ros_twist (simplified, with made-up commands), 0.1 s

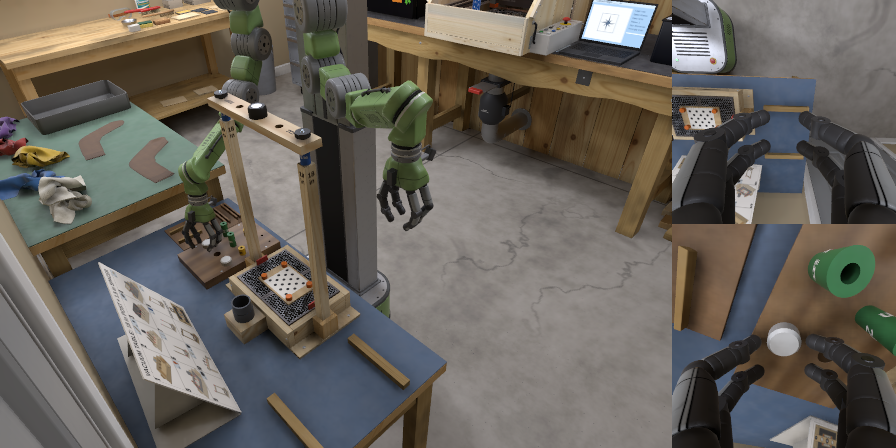R 443 -60 711, 18 10 -98, -49 87 0, 46, tips 19 -31 146, 18 31 146, -18 31 147, -18 -31 146. L 241 632 1060, 0 0 -100, 0 100 0, 30, tips 18 23 147, 18 -23 147, -18 -23 147, -18 23 146. Base. Camera 872 1175 1663, -50 -62 -60, -75 66 -6

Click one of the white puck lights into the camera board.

right_twist: {linear: {x: 0.008, y: 0.008, z: -0.003}, angular: {x: 0.00, y: 0.00, z: 0.00}}
right_gripper: {position: 0.046}
right_thumb: {thumb_x: 0.000, thumb_y: 0.000, thumb_z: 0.000}
right_index: {index_x: 0.000, index_y: 0.000, index_z: 0.000}
right_middle: {middle_x: 0.000, middle_y: 0.000, middle_z: 0.000}
right_ring: {ring_x: 0.000, ring_y: 0.000, ring_z: 0.000}
left_twist: {linear: {x: 0.000, y: 0.000, z: 0.000}, angular: {x: 0.00, y: 0.00, z: 0.00}}
left_gripper: {position: 0.029}
left_thumb: {thumb_x: 0.000, thumb_y: 0.000, thumb_z: 0.000}
left_index: {index_x: 0.000, index_y: 0.000, index_z: 0.000}
left_middle: {middle_x: 0.000, middle_y: 0.000, middle_z: 0.000}
left_ring: {ring_x: 0.000, ring_y: 0.000, ring_z: 0.000}
cmd_vel: {linear: {x: 0.000, y: 0.000}, angular: {z: 0.00}}
